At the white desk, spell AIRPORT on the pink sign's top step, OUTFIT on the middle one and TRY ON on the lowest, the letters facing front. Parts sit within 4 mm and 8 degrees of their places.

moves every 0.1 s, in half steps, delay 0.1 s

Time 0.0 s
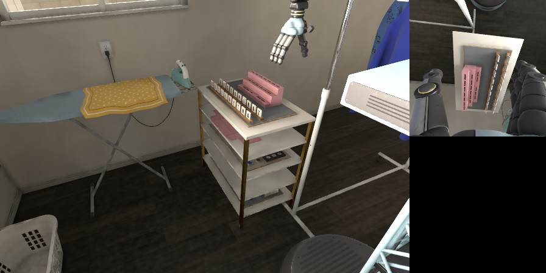C534 R606585553500600500409500458152t500408676i530590678m500590678r470590678e638435477

hold
Ri500503499r500503499
Ri500513494r500513494
Ri500520490r500520490
Ri500528482r500528482
Ri500522485r500522485
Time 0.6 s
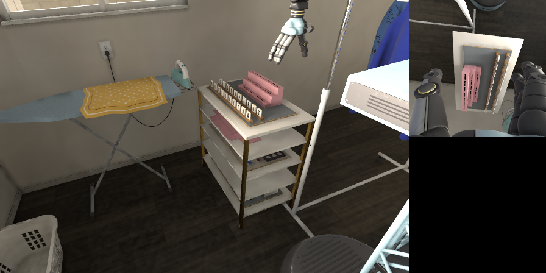C534 R606585553500600500409500458152t500408676i530605671m500590678r470605671e638435477

Ri500515489r500515489
Ri500507494r500507494
hold
Ri500501499r500501499
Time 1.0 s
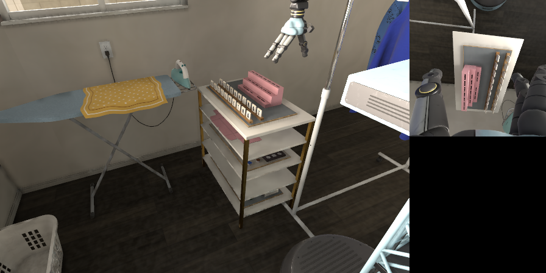C534 R606585553500600500409500458152t500407676i530623659m500590678r470623659e638435477

R497496491t500504500m500497500
R492490480t500507500m500493500
R484480460t500510500m500490500
R478470441t500511500m500490500
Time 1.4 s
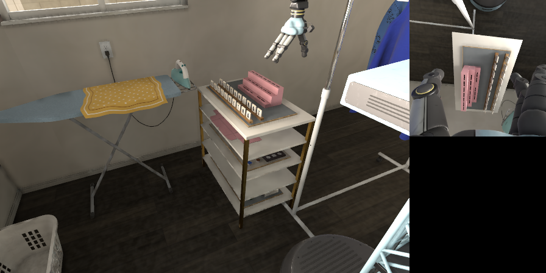C534 R605584550500600500409500458149t500413676i530622659m500585679r470622659e638434475

R478472441t500510499m500490499
R483478456t500508499m500489499
R492490477t500506499m500489499
R497496491t500506500m500490500
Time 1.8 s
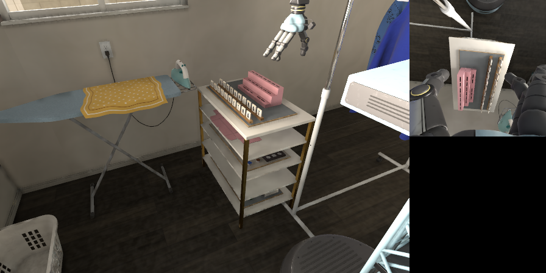C534 R601579540500600501409500458126t500423676i530623659m500573678r470623659e636427468

Rt500507500m500490500
Rt500508500m500489500
Rt500508500m500488500
Rt500509500m500488500
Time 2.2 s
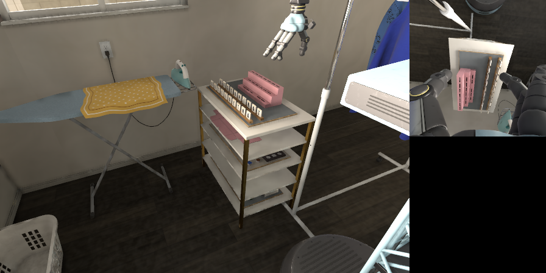C534 R601579539500600500409500458104t500431676i530623659m500559678r470623659e636427467

Rt500509500m500488500
R500500500t500509500m500488500
Rt500509500m500495500
Rt500509500m500495500 B500500505
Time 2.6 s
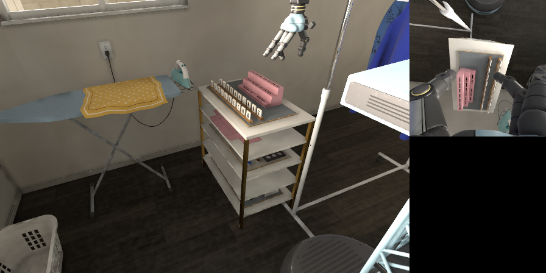C534 R601579539500600500409500458081t500440676i530623659m500545678r470623659e636427467

Rt500509500m500497500 B500500515
Rt500509500 B500500530
R496500498t500510500 B500500543
Rt500504499i500501499m500493499r500501499 B500500555
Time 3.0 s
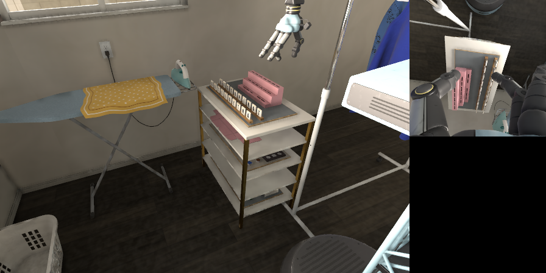C534 R595579537500600500411500454070t500449676i530623659m500542678r470623659e633427466

R496500498t500501500i500502498m500499500r500502498 B500500564
Rt500502500 B500500571
Rm500499500 B500500575
Rt500509499i500500499m500488498r500500499 B500500577
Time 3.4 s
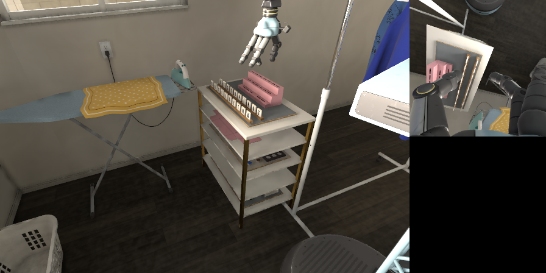C534 R568579524500600500420500440062t500453676i530622660m500539678r470622660e618427460

Rt500502500i500503497m500501500r500503497 B500500576
R501500499t500502500i500505496m500504501r500505496 B500500572
Ri500505496r500505496 B500500566
Ri500504496r500504496 B500500557
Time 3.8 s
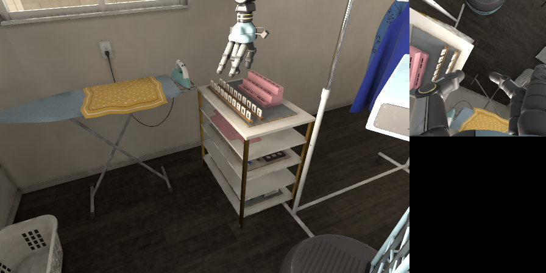C534 R536579498500600500436500423057t500458676i530623659m500538678r470623659e601427450

R501498501 B500500546
B500500533
R503500503i500504496r500504496 B500500519
R503500503
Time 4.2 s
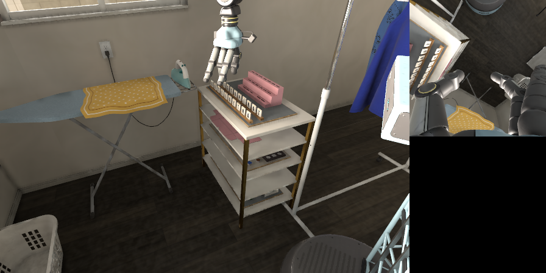C534 R523579484500600500445500416059t500458676i530621660m500540678r470621660e591427441

R504500504i500505496r500505496 B500500502
Ri500505496r500505496 B500500502
R500500500i500503497r500503497 B500500504
B500500506
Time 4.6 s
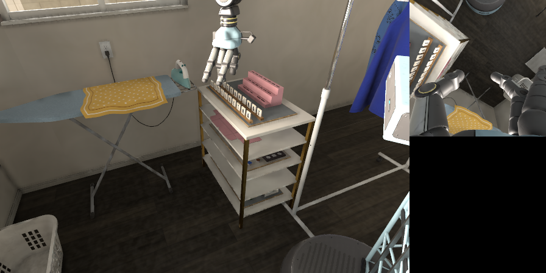C534 R522579482500600500447500415059t500458676i530625657m500540678r470625657e591427440

B500500508
B500500509
Ri500503497r500503497 B500500510
B500500512
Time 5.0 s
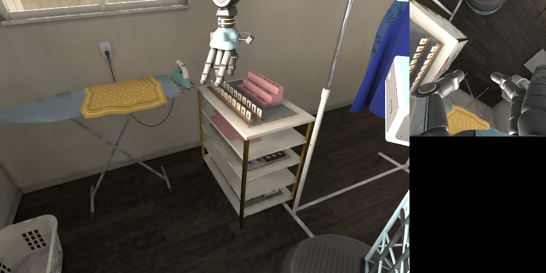C534 R520579479500600500448500414059t500458676i530622659m500540678r470622659e589427439

B500500514
B500500515
B500500516
B500500516
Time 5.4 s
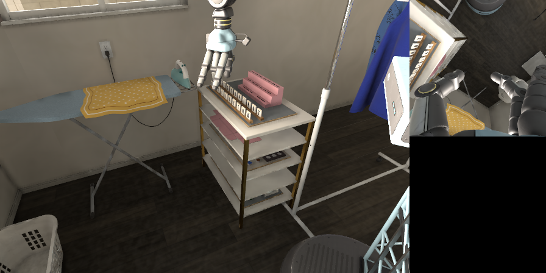C534 R516579474500600500451500413059t500458676i530622659m500540678r470622659e587427436

B500500517
B500500518
B500500519
B500500519
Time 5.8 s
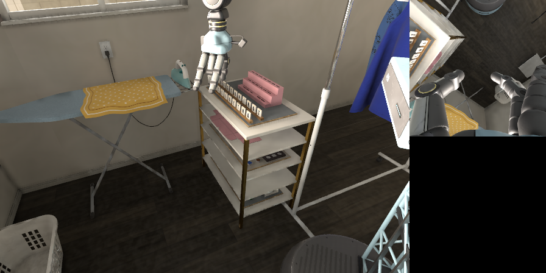C534 R511579467500600500456500410059t500458676i530622659m500540678r470622659e584427433

B500500519
B500500519
B500500519
B500500519
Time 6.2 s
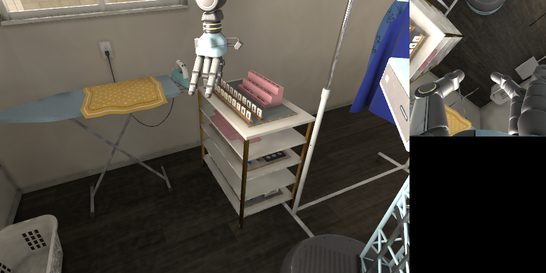C534 R506579459500600500461500408059t500458676i530622659m500540678r470622659e581427429

B500500519
B500500518
B500500517
B500500517
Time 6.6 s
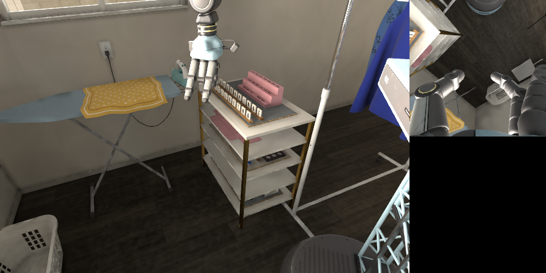C534 R502579451500600500466500406059t500458676i530622659m500540678r470622659e579427425

B500500516
B500500515
B500500513
B500500513
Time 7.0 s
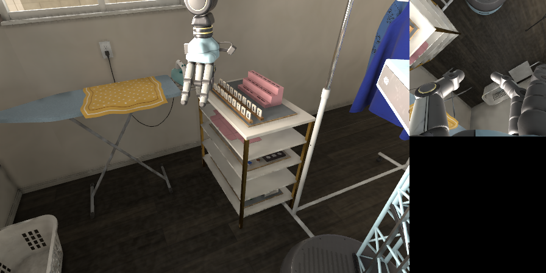C534 R499579444500600500470500405059t500458676i530622659m500540678r470622659e576427421

B500500511
B500500510
B500500508
B500500507
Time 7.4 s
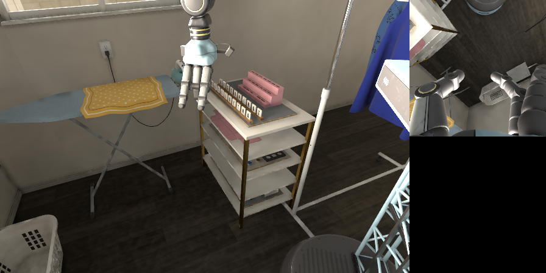C534 R497579439500600500473500404059t500458676i530622659m500540678r470622659e575427418

B500500505
hold
hold
hold
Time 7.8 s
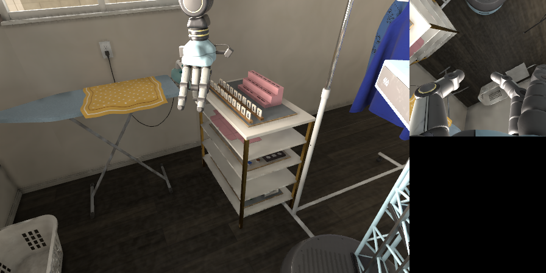C534 R497579437500600500474500403059t500458676i530622659m500540678r470622659e574427417

hold
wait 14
B499500501
B495500507
B490500517
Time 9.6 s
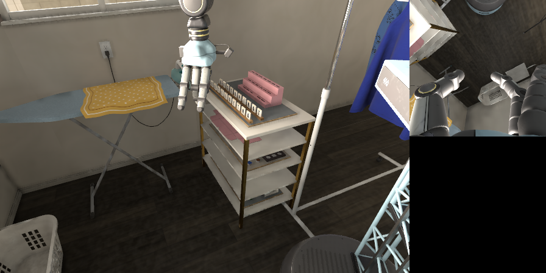C534 R497579437500600500474500403059t500458676i530622659m500540678r470622659e575427417

B483500528
R502498496 B476499538
B470499547
R502498496 B464498555
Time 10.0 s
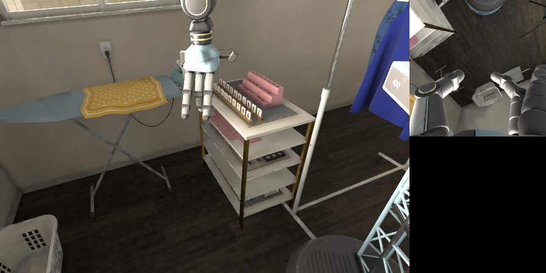C534 R499579421500600500482500402059t500458676i530622659m500540678r470622659e578427410

B460498562
R500500497 B455497569
B452497574
B449496578
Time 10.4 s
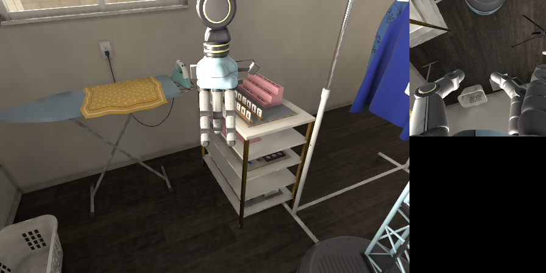C534 R510579389500600500500500400059t500458676i530622659m500540678r470622659e588427393

R503498500 B448496581
B447496582
B447496581
B448496580
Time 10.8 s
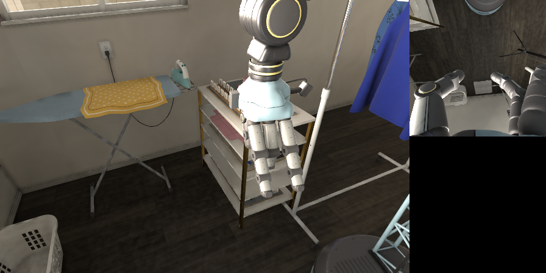C534 R532579351500600500523500403059t500458676i530622659m500540678r470622659e607427373

B450496577
B453496573
R499500501 B456497567
B460497560
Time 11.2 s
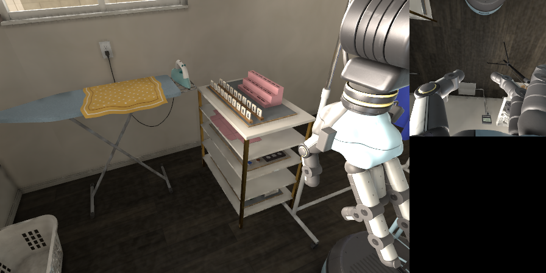C534 R560579321500600500543500410059t500458676i530622659m500540678r470622659e629427358

R497500503 B465498552
B471498545
R497502503 B477498535
B483499527
